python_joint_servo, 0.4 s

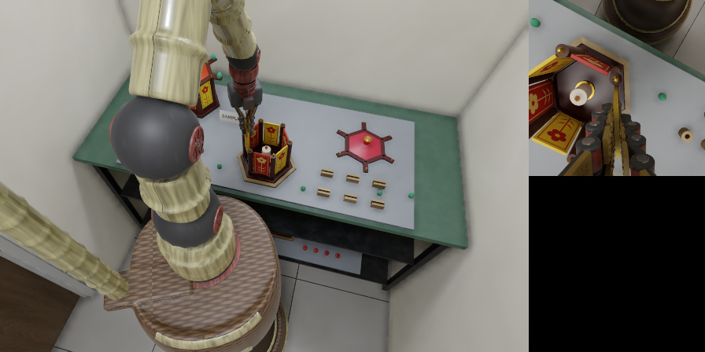R joints 23 0 40 107 0 32 152, 430 -168 233, -1 0 -100, -9 100 0, 4. Torso joints 344. Base. Camera -259 -82 1039, 52 -11 -84, -19 -98 2
arm.servo_j([0.398, 0.008, 0.704, 1.874, -0.003, 0.563, 2.655])
arm.gripper.move(0.004)
torso.move(0.344)
base.move(0.000, 0.000, 0.000)

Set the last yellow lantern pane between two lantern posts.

arm.servo_j([0.400, 0.094, 0.772, 1.843, -0.002, 0.430, 2.653])
arm.gripper.move(0.000)
